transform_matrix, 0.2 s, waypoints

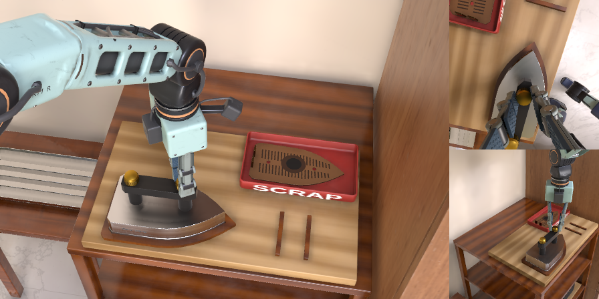R 511 -125 911, 0 0 -100, -69 -72 0, 24. Base. Camera -1 -439 1751, 56 26 -79, 43 -90 1
matrix: 0.720 -0.694 -0.002 0.511 -0.694 -0.720 0.000 -0.125 -0.002 0.001 -1.000 0.911; gripper: 0.024
base: 0.000 0.000 0.000

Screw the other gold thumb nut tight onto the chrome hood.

matrix: 0.291 -0.957 -0.002 0.511 -0.957 -0.291 0.001 -0.125 -0.002 0.001 -1.000 0.910; gripper: 0.013
